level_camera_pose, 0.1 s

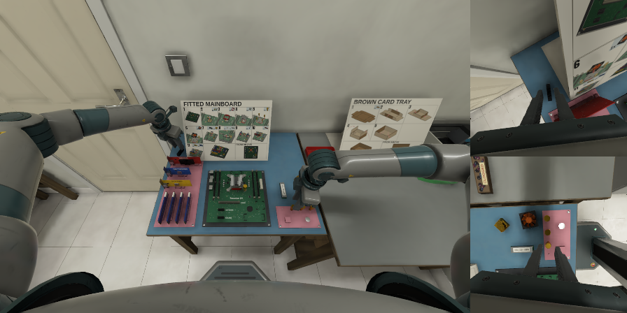R 241 642 268, 0 100 0, -19 0 -98, 32. L -294 666 585, 7 98 20, 94 0 -35, 29. Base. Head 0 52. Camera 722, 0 79 61, 100 0 0
R560660317500600500481500402032 L426666396507598520594500465029 B500500500 E500500

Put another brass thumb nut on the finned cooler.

R560662317
